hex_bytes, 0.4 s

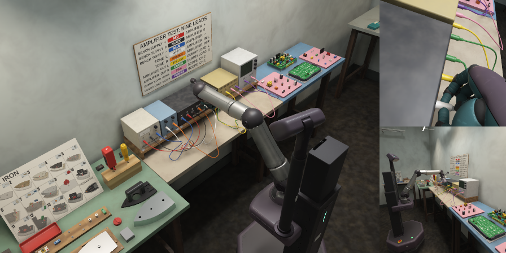R 18 1214 1562, -29 94 17, 84 16 52, 0, tips 16 37 105, 19 55 108, 6 45 63, -10 43 56, -22 41 51. Base. Camera 2113, -4 65 76, 100 6 0

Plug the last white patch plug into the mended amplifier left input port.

84E7F4812800800800FFF8008008008008007F3800800800800800800800800800800800800
